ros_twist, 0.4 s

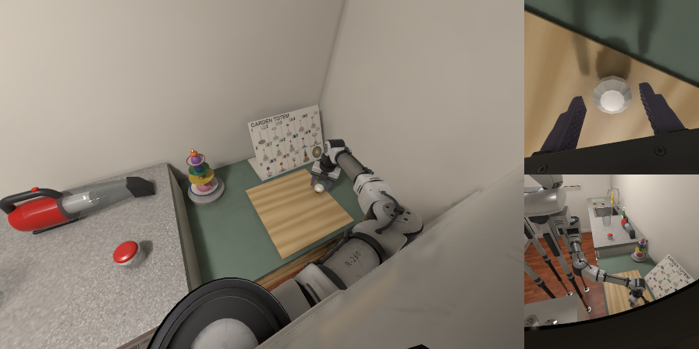R 591 -524 55, 0 0 -100, -81 -58 -1, 62. Base. Head -27 46. Camera 241 -37 691, 61 -31 -72, -46 -89 0

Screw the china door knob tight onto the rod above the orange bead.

twist: {linear: {x: 0.000, y: 0.000, z: -0.029}, angular: {x: -0.01, y: 0.01, z: 0.00}}
gripper: {position: 0.022}
cmd_vel: {linear: {x: 0.000, y: 0.000}, angular: {z: 0.000}}
head: {pan: 0.00, tilt: 0.00}
